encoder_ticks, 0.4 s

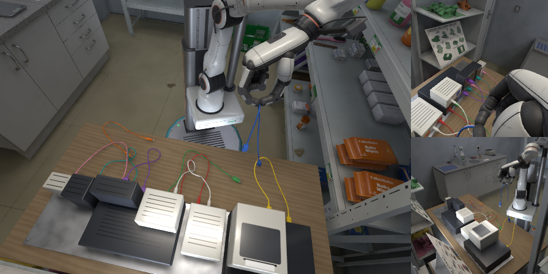R joints -19 2 67 -101 144 56, 531 -18 413, 34 -7 -94, -24 -97 -1, 0, tips 24 56 155, 27 75 158, 9 63 94, -14 59 83, -31 58 75. Torso joints 343. Base. Camera 866 -269 810, -54 18 -82, 23 97 5
1835,2069,2806,902,3683,2687,0,24,56,155,27,75,158,9,63,94,-14,59,83,-31,58,75,343,0,0,2048

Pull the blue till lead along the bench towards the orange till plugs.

1798,2134,2730,876,3706,2678,0,25,60,153,27,70,155,9,63,93,-15,59,83,-30,58,75,343,0,0,2048
